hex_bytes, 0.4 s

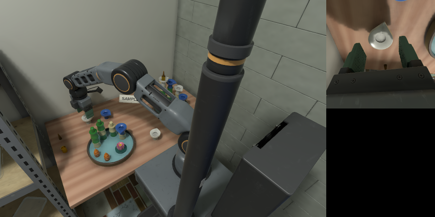R -379 628 693, 0 100 1, 80 0 -60, 66. Base. Camera 704, 2 65 76, 100 -4 0

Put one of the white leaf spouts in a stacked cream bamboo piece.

8057FE8278008008004BD800800800
